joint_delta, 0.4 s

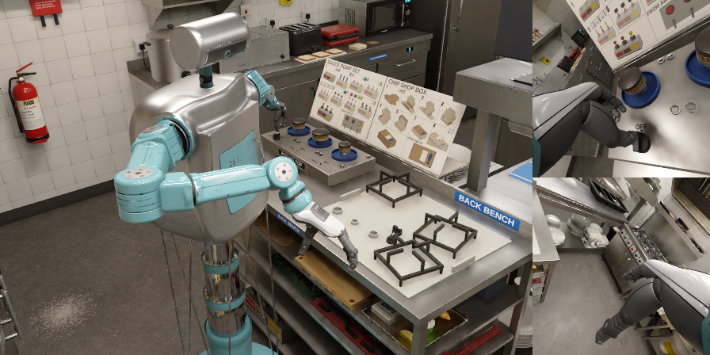R joints 106 63 -104 115 -115 65 -121, 491 -281 319, 0 0 -100, 100 0 0, 96, tips 15 -12 123, 21 106 124, 4 106 125. L joints -47 28 90 65 47 -56 3, -154 791 118, 0 -1 -100, 0 -100 1, 41, tips 16 -19 125, 22 -75 125, 4 -76 125. Torso joints 491. Base. Camera 817 -1127 1006, -43 77 -47, 89 46 -5

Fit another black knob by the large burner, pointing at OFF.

L494455473717482405574503t499502500i500499500m500499500 B500500500
